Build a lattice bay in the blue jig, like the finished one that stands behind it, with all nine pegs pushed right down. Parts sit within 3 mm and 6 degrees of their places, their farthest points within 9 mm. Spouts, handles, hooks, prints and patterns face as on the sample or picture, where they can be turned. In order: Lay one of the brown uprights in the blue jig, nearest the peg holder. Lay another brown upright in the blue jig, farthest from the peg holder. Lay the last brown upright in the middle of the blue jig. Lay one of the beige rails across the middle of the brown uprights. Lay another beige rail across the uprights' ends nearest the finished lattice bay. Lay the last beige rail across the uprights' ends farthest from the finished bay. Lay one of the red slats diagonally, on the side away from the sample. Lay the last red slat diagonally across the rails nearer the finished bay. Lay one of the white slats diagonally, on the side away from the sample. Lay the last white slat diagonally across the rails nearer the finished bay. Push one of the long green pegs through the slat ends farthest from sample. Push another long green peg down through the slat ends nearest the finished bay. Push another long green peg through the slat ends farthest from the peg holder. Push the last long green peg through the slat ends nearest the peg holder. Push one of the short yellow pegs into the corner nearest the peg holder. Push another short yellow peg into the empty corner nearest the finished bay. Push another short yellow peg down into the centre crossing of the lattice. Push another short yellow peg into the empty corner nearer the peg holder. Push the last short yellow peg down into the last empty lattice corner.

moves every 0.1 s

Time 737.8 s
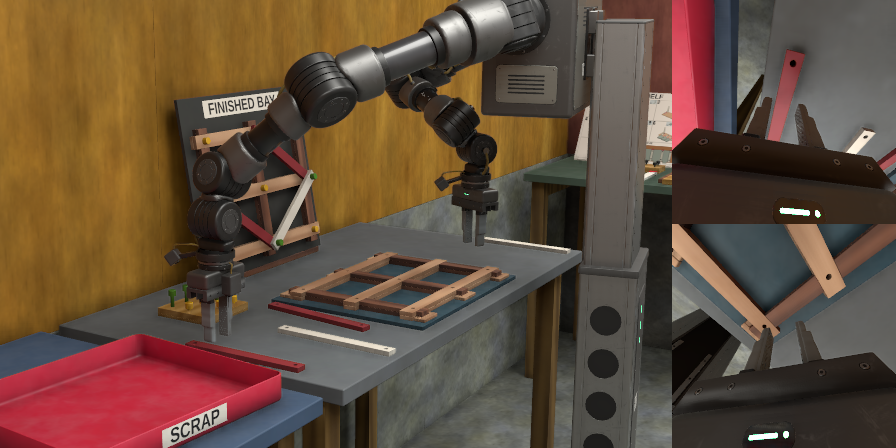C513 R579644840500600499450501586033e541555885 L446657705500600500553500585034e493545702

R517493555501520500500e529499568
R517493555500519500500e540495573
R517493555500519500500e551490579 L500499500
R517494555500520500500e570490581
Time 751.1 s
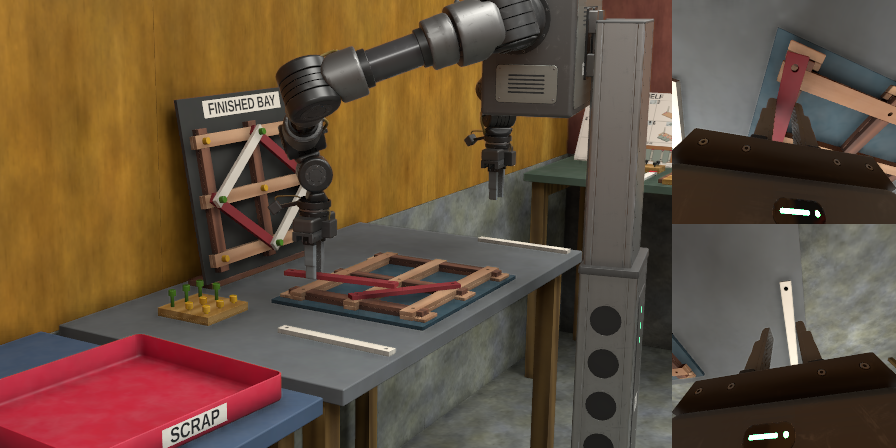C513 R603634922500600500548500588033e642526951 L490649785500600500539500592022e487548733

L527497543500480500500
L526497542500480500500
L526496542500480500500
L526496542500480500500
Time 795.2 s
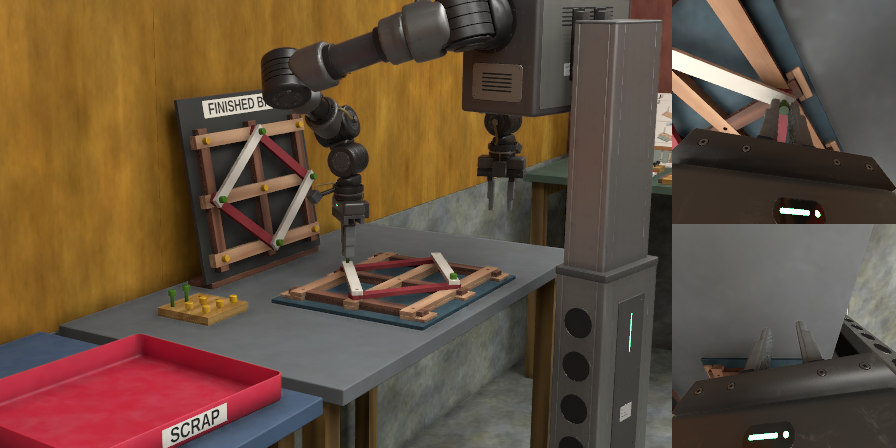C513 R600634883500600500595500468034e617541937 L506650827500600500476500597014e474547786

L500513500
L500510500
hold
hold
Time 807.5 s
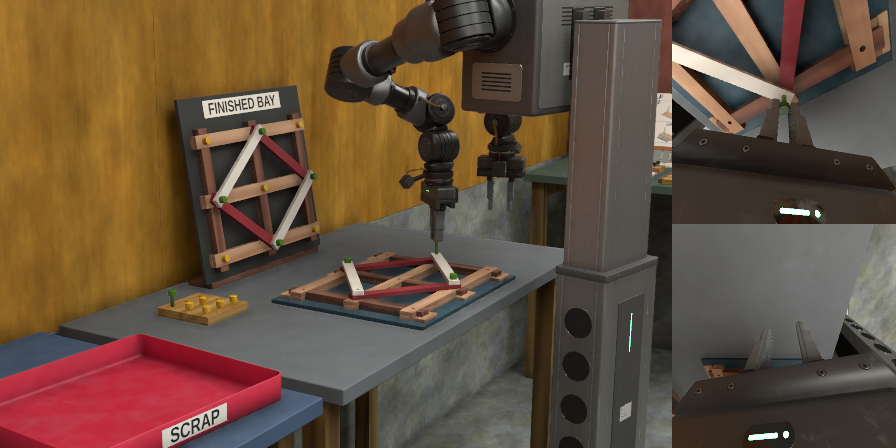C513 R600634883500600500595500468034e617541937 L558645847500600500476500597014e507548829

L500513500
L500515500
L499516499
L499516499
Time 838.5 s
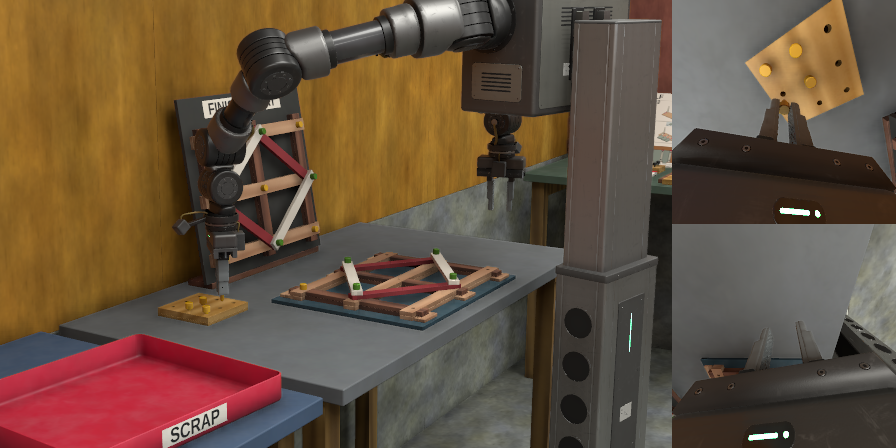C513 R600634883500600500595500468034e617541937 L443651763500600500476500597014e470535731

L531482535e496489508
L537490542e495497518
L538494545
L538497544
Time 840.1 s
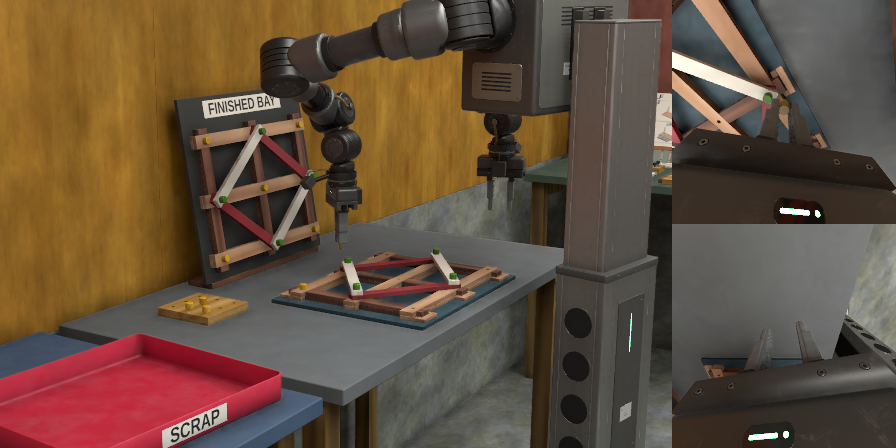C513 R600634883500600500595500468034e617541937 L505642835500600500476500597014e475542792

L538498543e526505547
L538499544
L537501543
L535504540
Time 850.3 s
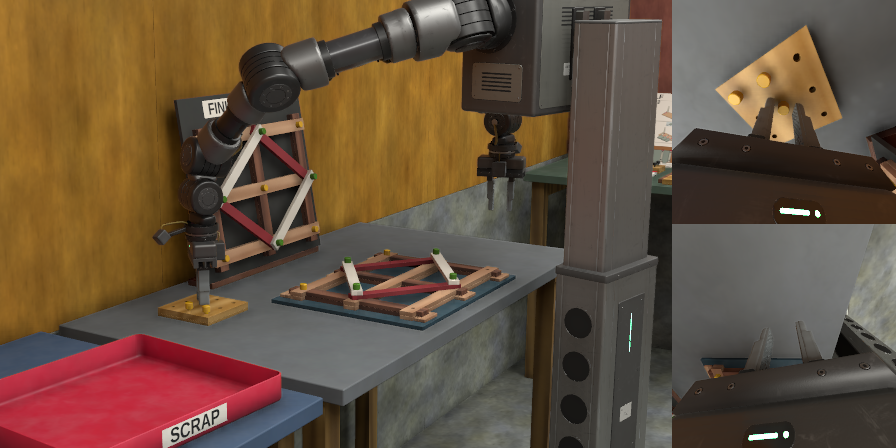C513 R600634883500600500595500468034e617541937 L432658767500600500476500597026e469543745

hold
hold
hold
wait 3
L500495500
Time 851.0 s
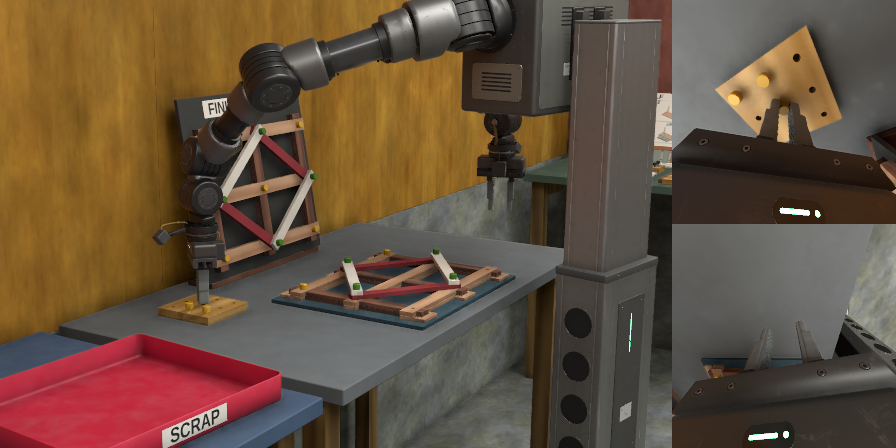C513 R600634883500600500595500468034e617541937 L432658767500600500476500597014e469543745

L501488500
L505478502
L512472505
L528474511e498475483
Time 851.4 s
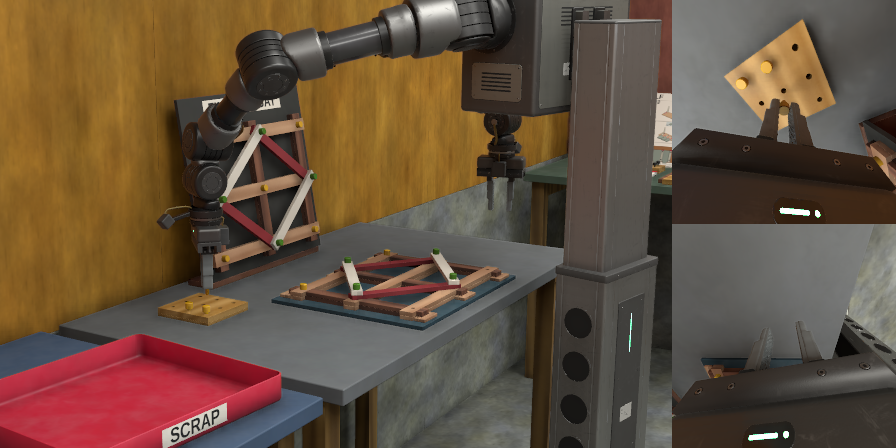C513 R600634883500600500595500468034e617541937 L435649769499600500476500597014e468537740

L542481517e499482486
L551488520
L553493521
L554496521
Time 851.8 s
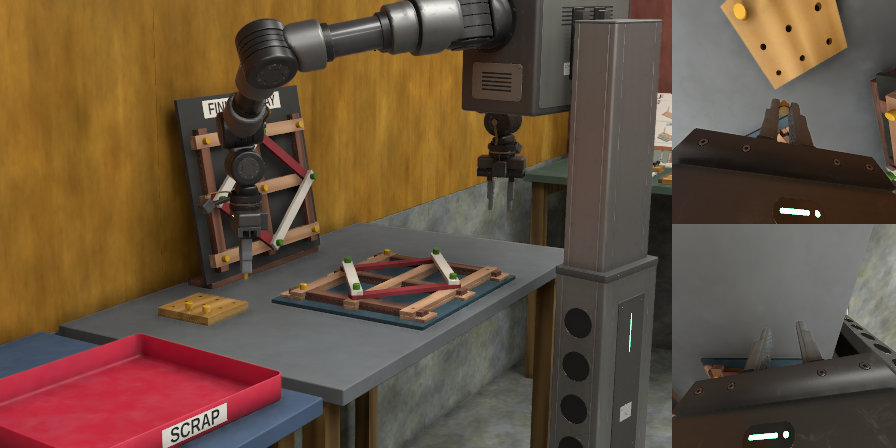C513 R600634883500600500595500468034e617541937 L456645777499600500476500597014e468532735

L554498522
L553498522e498505514
L554498522e497505520
L554497521
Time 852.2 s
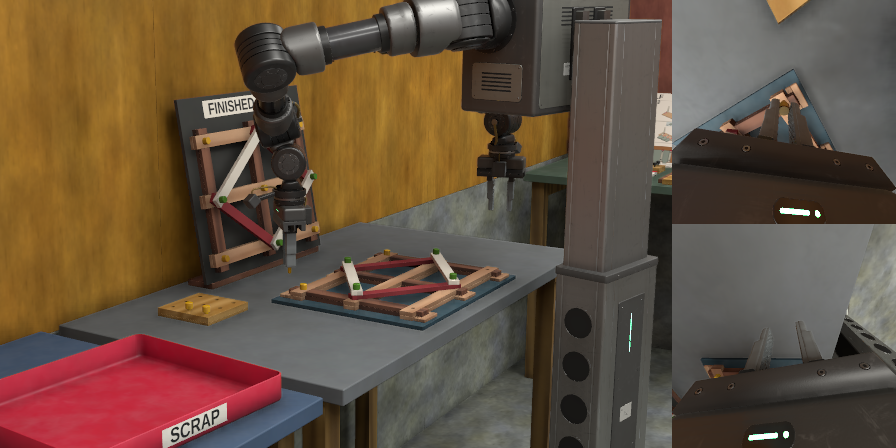C513 R600634883500600500595500468034e617542937 L478644786499600500476500597014e467534740

L554497522
L554498521
L553498521
L554498522e502513548
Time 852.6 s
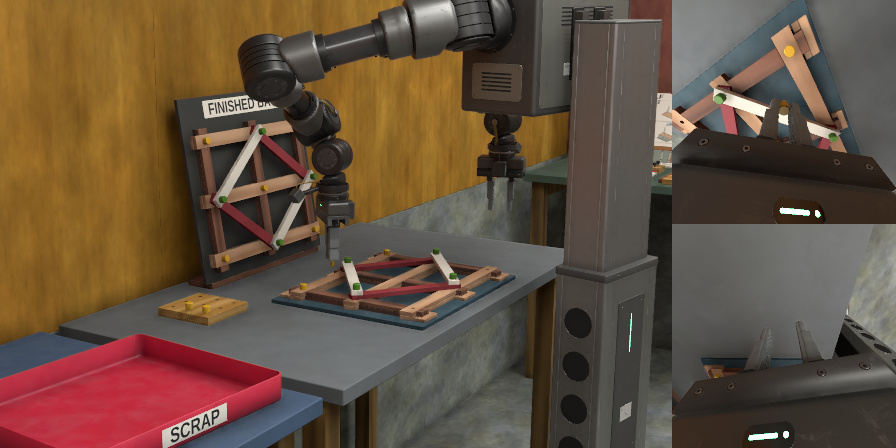C513 R600634883500600500595500468034e617541937 L501643796500600500476500597014e467539753

L554498522
L553498521
L553500521
L549504519
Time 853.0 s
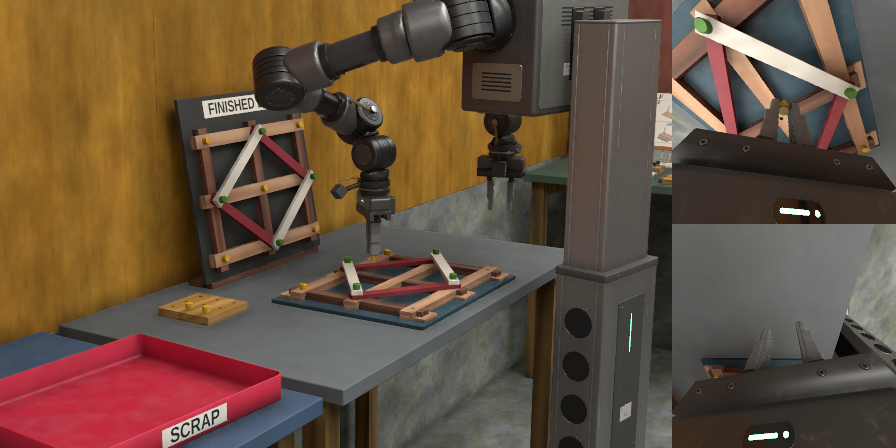C513 R600634883500600500595500468034e617541937 L522642805500600500476500597014e471546776

L544508517
L530514512e520518533
L518518507e514516517
L508516503
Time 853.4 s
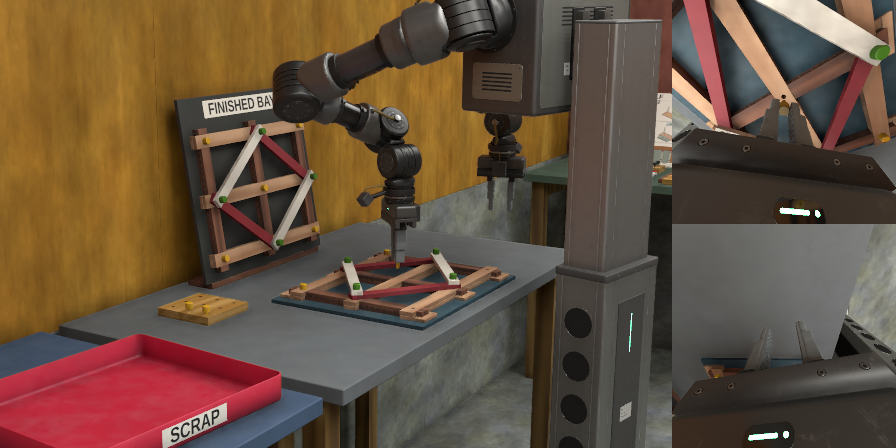C513 R600634883500600500595500468034e617541937 L534648809500600500476500597014e479554792

L502511500
L500506500
hold
L500500500
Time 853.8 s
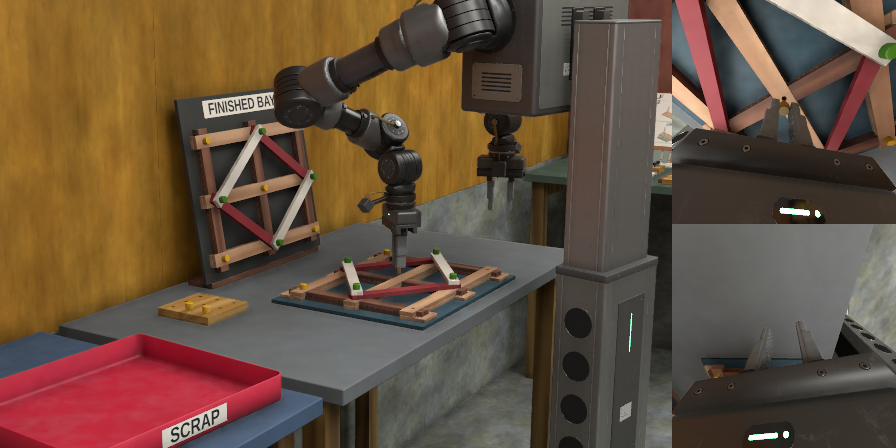C513 R600634883500600500595500468034e617542937 L534651809500600500476500597014e480557791

hold
hold
hold
hold
L500503500
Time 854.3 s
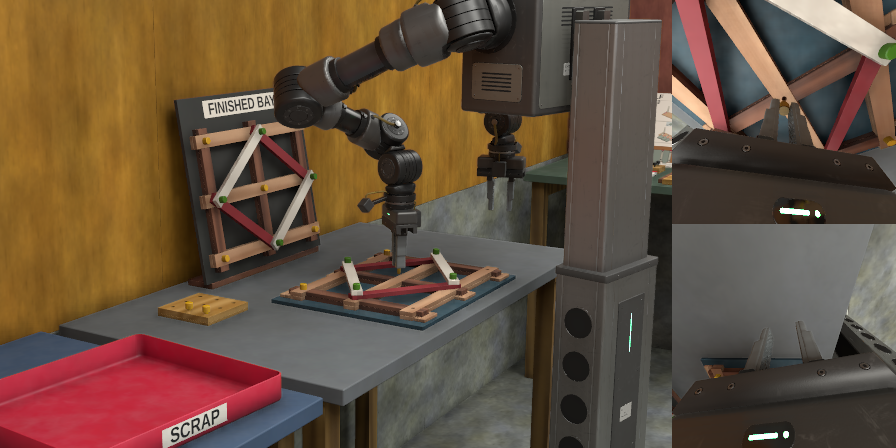C513 R600634883500600500595500468034e617542937 L534651809500600500476500597014e480557791

L500507500
L500510500
L500510500
L500511500
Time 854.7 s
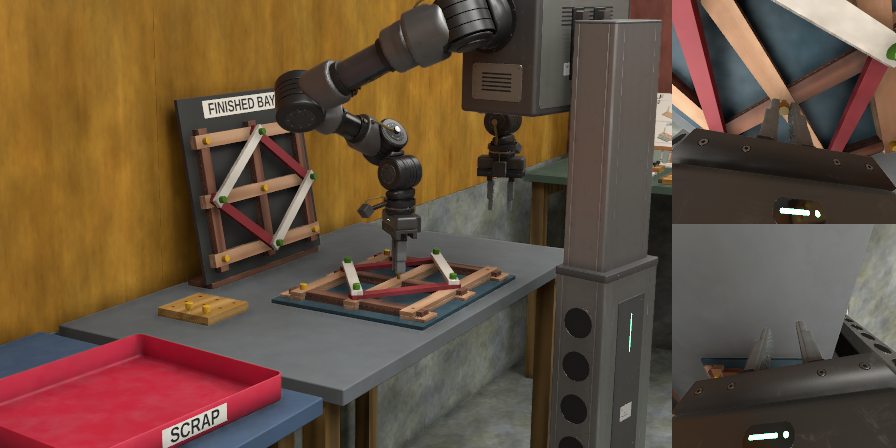C513 R600634883500600500595500468034e617542937 L534654809500600500476500597014e481559790

L500512499
L500512499
L499512500
hold
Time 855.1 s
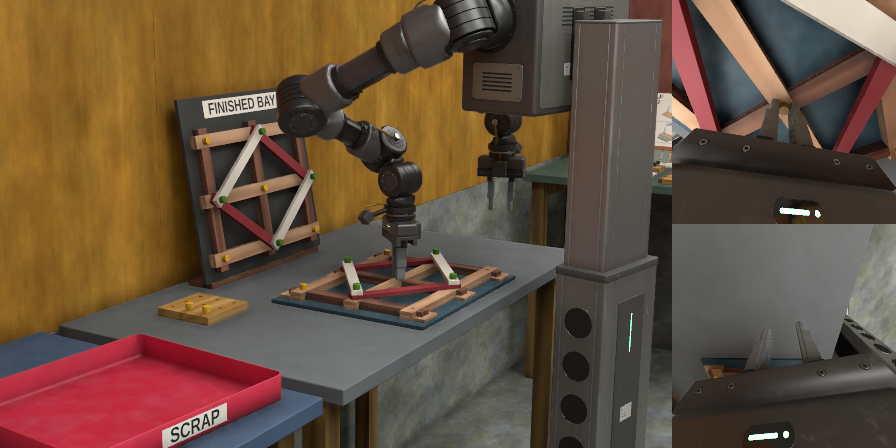C513 R600634883500600500595500468034e617542937 L534658809500600500476500597015e482561788

hold
hold
L500502500
L500500500500500500510
L500499500500500500508
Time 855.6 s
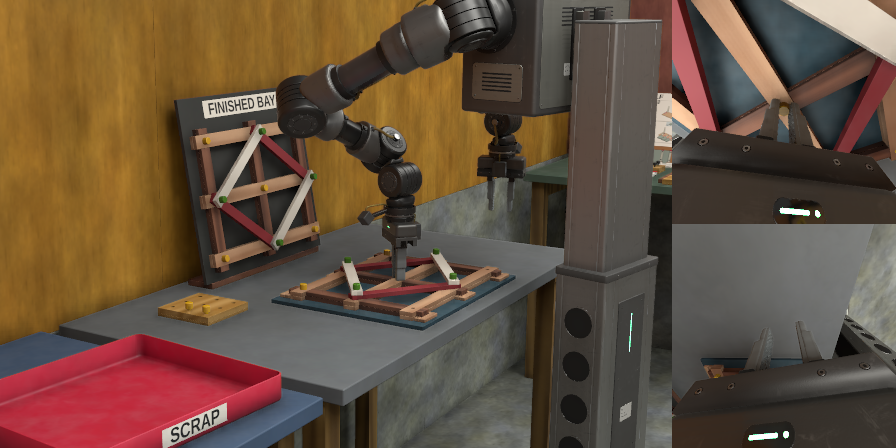C513 R600634883500600500595500468034e617542937 L534658809500600500476500597015e482561788

hold
hold
hold
L500496499
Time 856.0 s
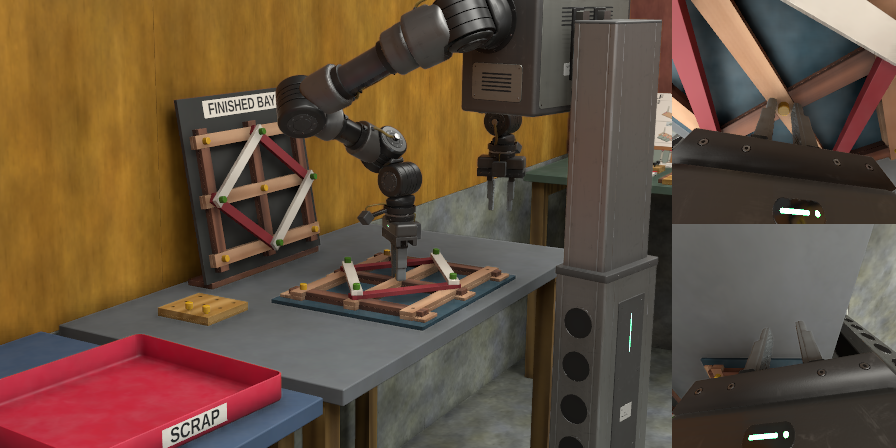C513 R600634883500600500595500468034e617541937 L534657810500600500476500597022e482561788

L500492499
L500490500
L501491500
hold
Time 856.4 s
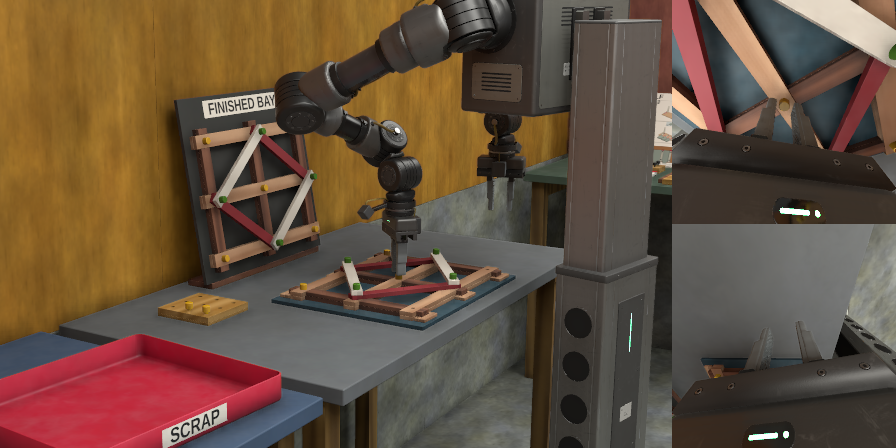C513 R600634883500600500595500468034e617541937 L534654809500600500476500597022e481559789

L500498500
hold
L500500500500500500478
hold
L500500500
hold
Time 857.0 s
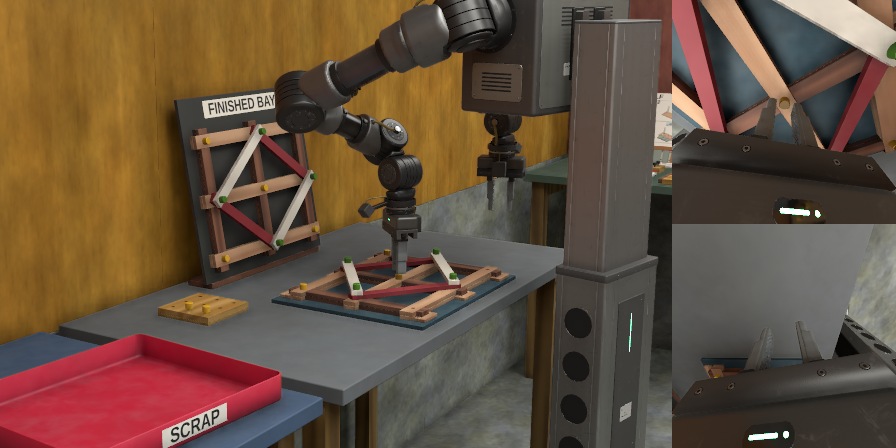C513 R600634883500600500595500468034e617542937 L534653809500600500476500597022e481559790

hold
hold
hold
hold
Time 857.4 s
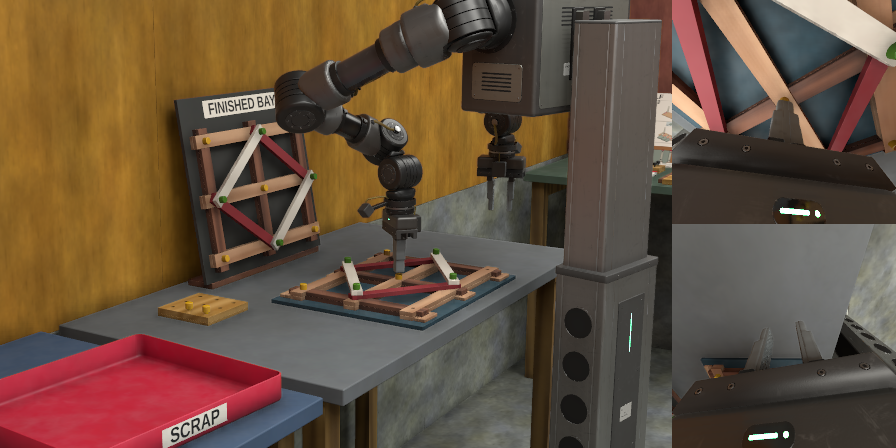C513 R600634883500600500595500468034e617542937 L534653809500600500476500597000e481559790

L500502500
L500506500
L500509500
L500509500
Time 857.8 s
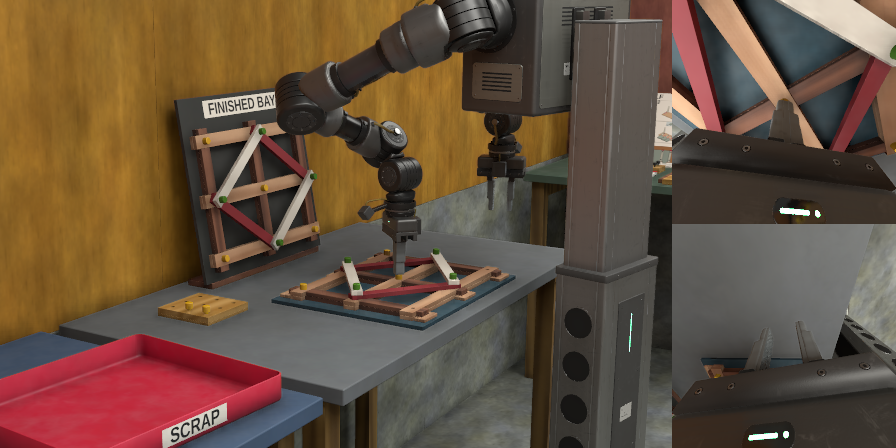C513 R600634883500600500595500468034e617541937 L534655809500600500476500597000e481560789

L500510500
hold
hold
hold
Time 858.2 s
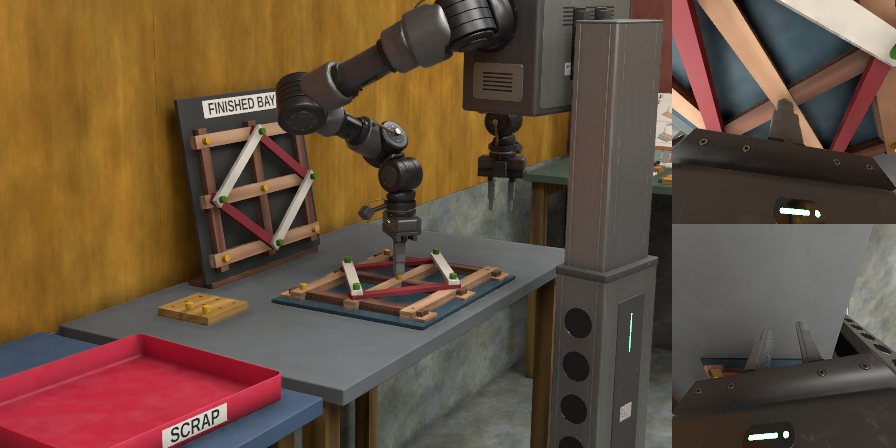C513 R600634883500600500595500468034e617542937 L534655809500600500476500597000e481560789

hold
L500500500
L499489499
L494478496e491481502
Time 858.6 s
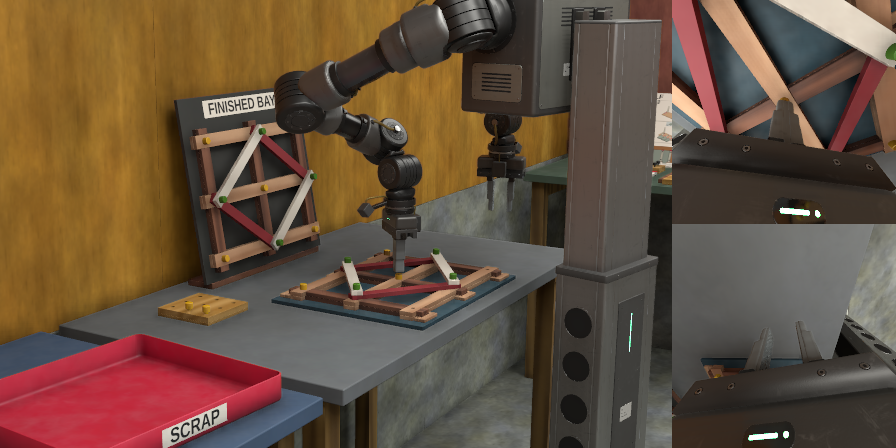C513 R600634883500600500595500468034e617542937 L534652809500600500476500597000e481559789

L485472492500500500526
L471477483
L459486475
L451494471
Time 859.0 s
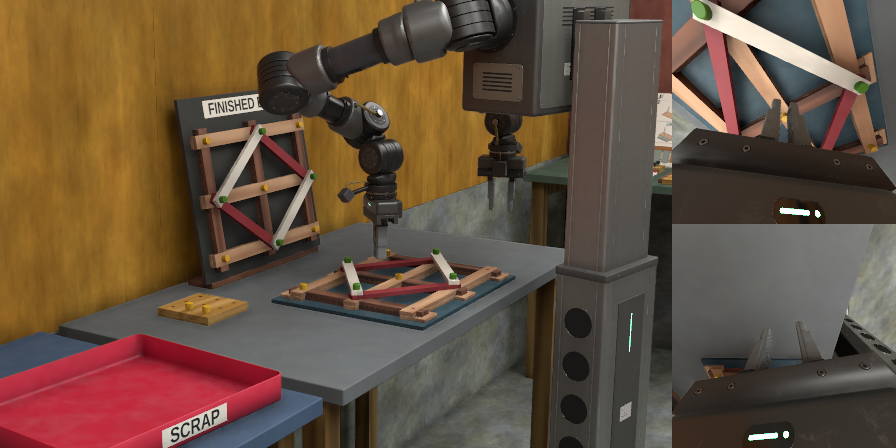C513 R600634883500600500595500468034e617541937 L521644802500600500476500597019e473549779

L448498470
L449500471
L450500471e493479440
L451500472
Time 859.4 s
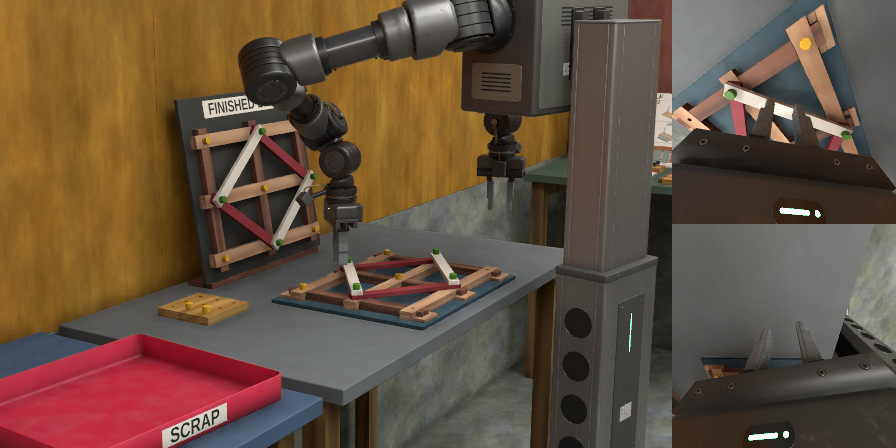C513 R600634883500600500595500468034e617541937 L500644789500600500476500597026e467541752

L450501472
L449501472
L449501471
L449501470
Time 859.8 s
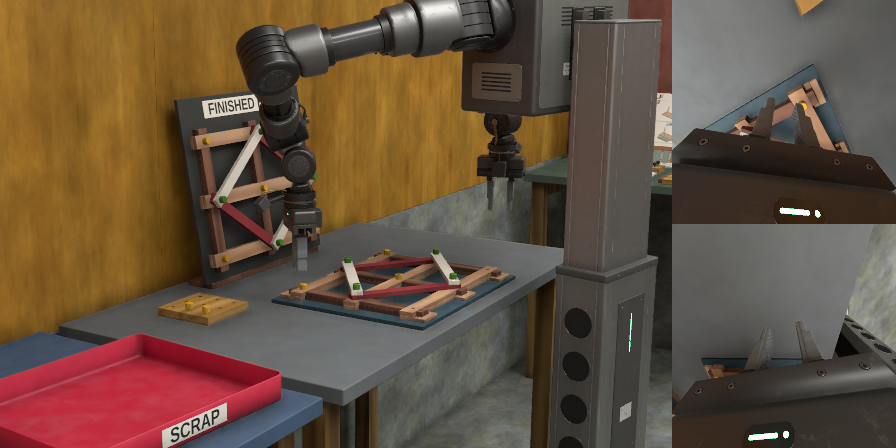C513 R600634883500600500595500468034e617541937 L478644777500600500476500597026e469535733

L450501471e505489475
L450500472e504490482
L449501472e503492487
L450502472
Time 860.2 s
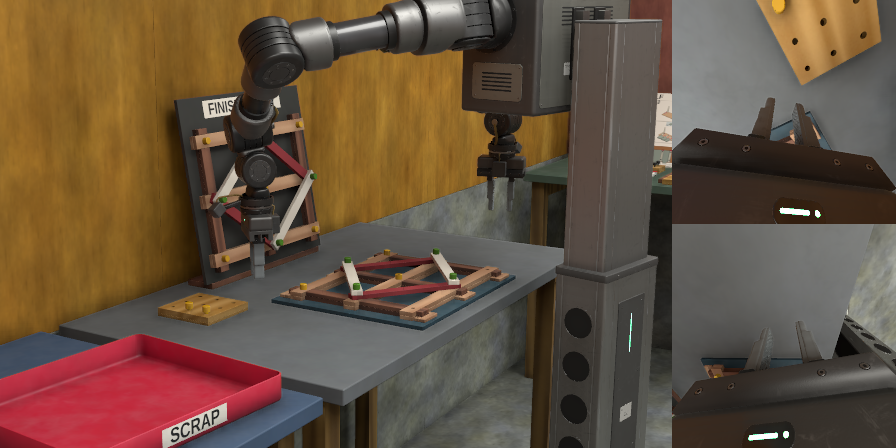C513 R600634883500600500595500468034e617541937 L457645765500600500476500597026e471531725

L450503472
L454506474
L460510477
L470514483
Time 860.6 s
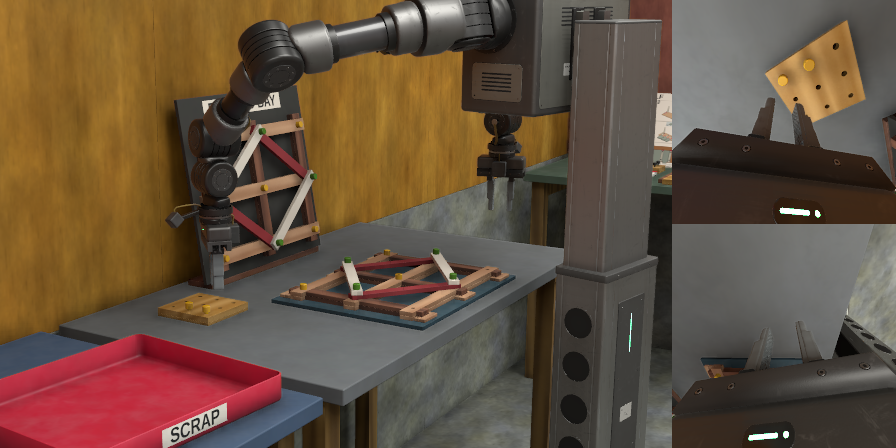C513 R600634883500600500595500468034e617541937 L439648754500600500476500597026e471532725

L481516489
L490515495
L496511498
L500506500
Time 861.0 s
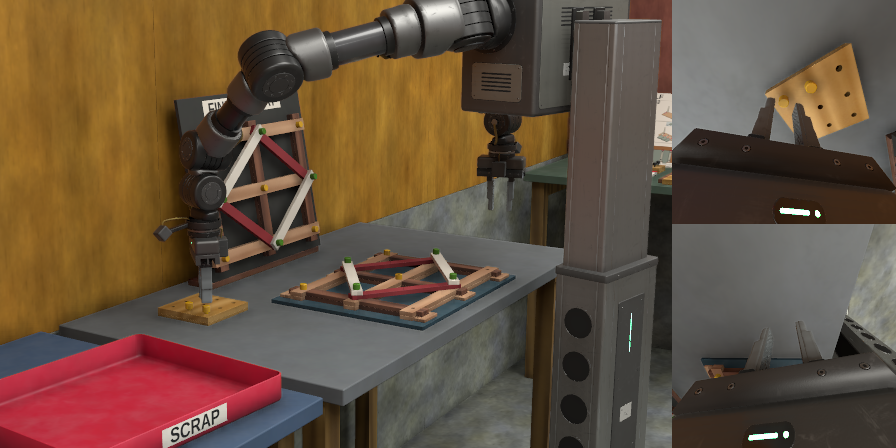C513 R600634883500600500595500468034e617541937 L435653752500600500476500597026e470537729

hold
hold
hold
hold
L501502500
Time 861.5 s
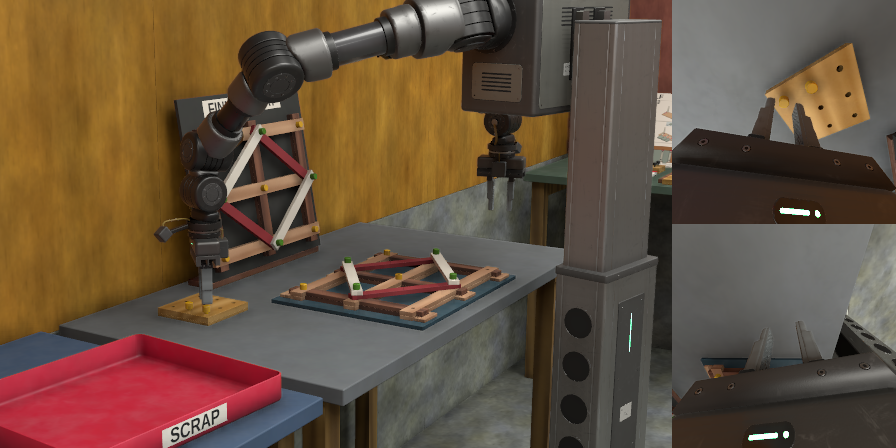C513 R600634883500600500595500468034e617542937 L435654752500600500476500597026e470537730

L501505500
L500509500
L500511500
L500509500
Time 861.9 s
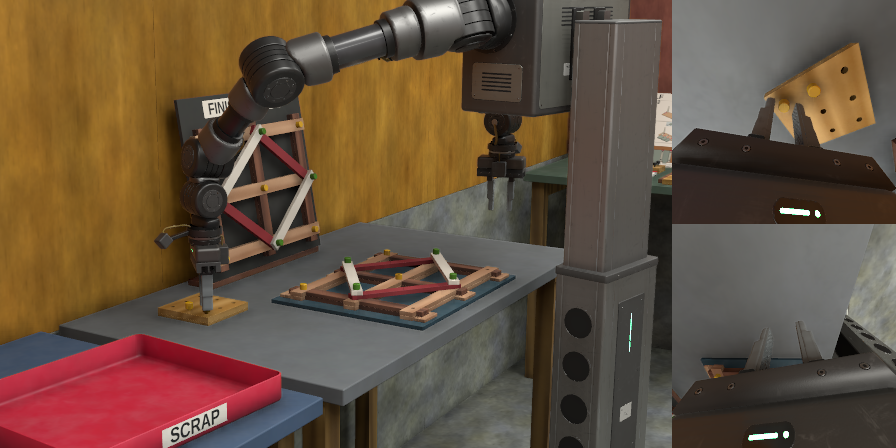C513 R600634883500600500595500468034e617542937 L436657752500600500476500597026e471540731

L500506499
L500502500
hold
L500500500500500500474
L500500500
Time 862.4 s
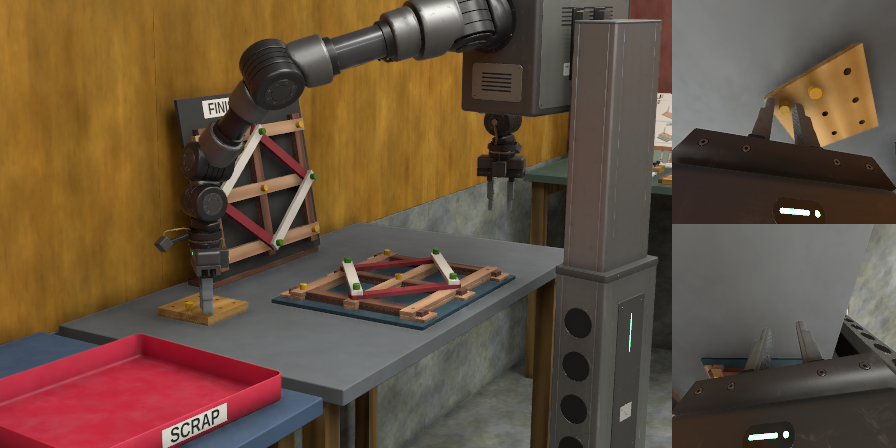C513 R600634883500600500595500468034e617542937 L436658752500600500476500597026e471541732

hold
hold
hold
hold
L500494500
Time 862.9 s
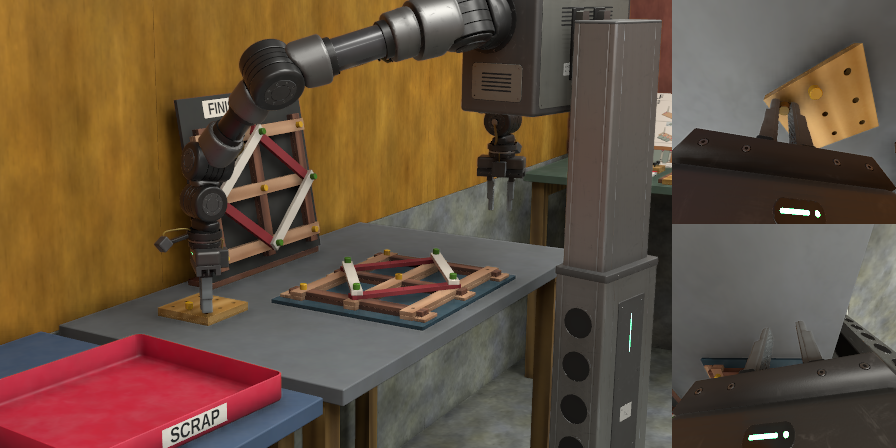C513 R600634883500600500595500468034e617542937 L436658752500600500476500597014e471541732

L501488500
L506478500
L515473500e501475481
L531475500e505476473
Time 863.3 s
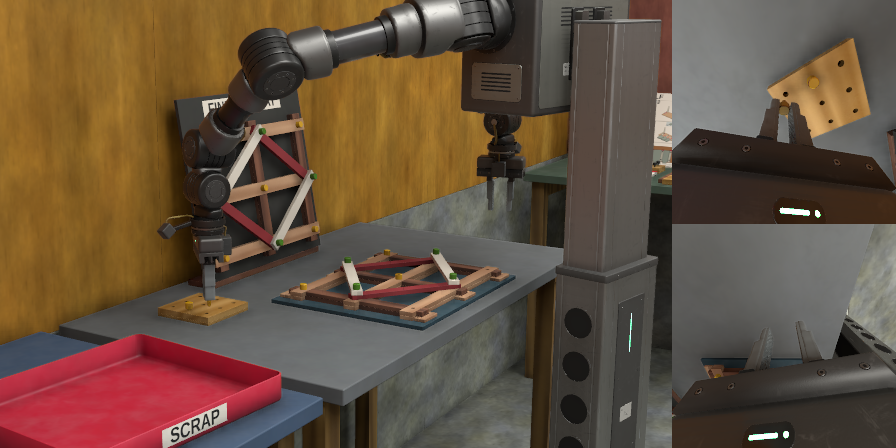C513 R600634883500600500595500468034e617541937 L438650752500600500476500597014e471534726

L548482500
L557489500
L558495501
L559498501
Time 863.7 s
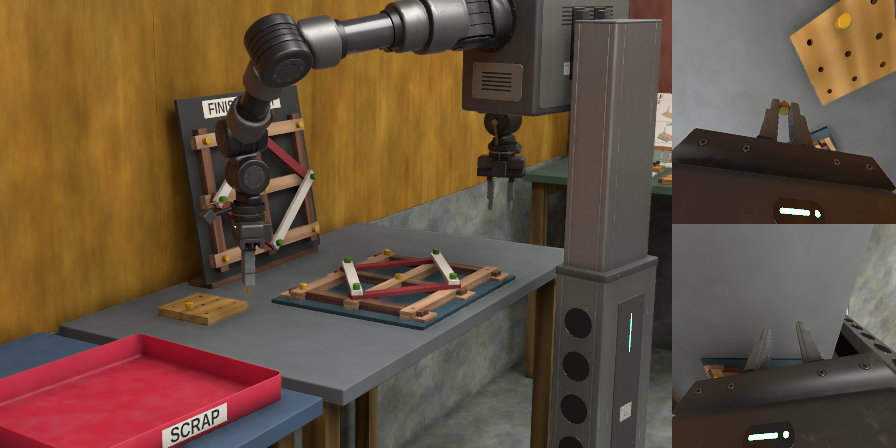C513 R600634883500600500595500468034e617541937 L460645752499600500476500597014e475529714

L560498501
L559498501
L559499501
L560499500
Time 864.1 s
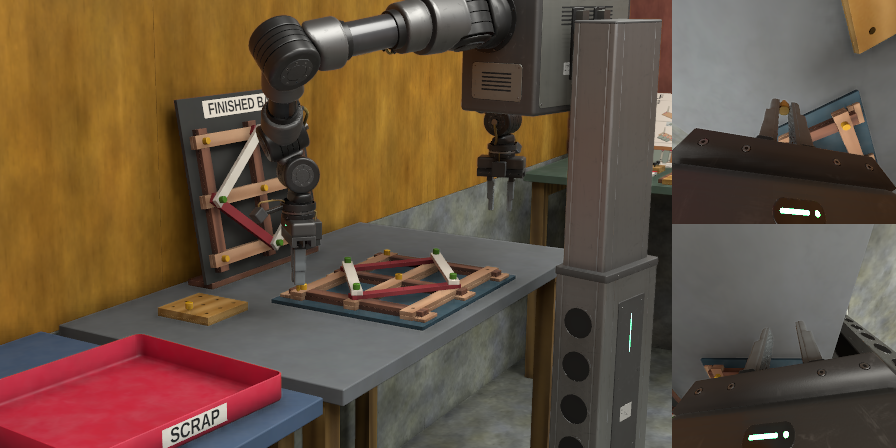C513 R600634883500600500595500468034e617541937 L484644753500600500476500597014e478531710

L559498500
L558498501
L559499501
L559500501
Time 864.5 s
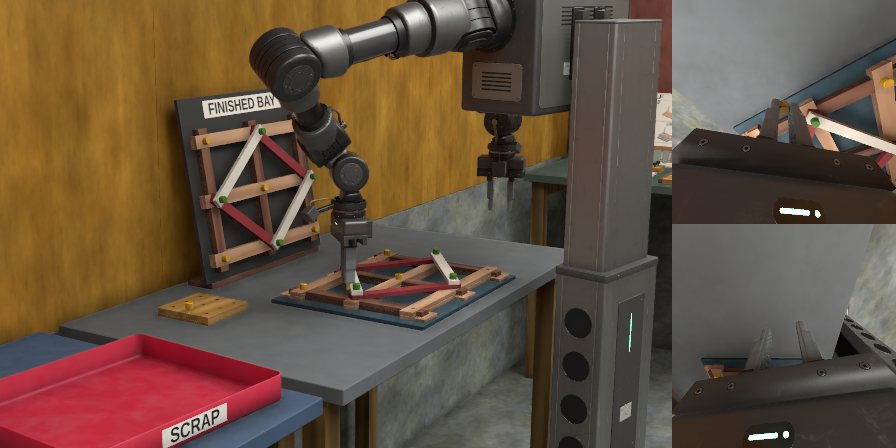C513 R600634883500600500595500468034e617541937 L509644753500600500476500597014e478536712

L558500500
L554502500e503536518
L548505500e506539519
L537510500e507534515
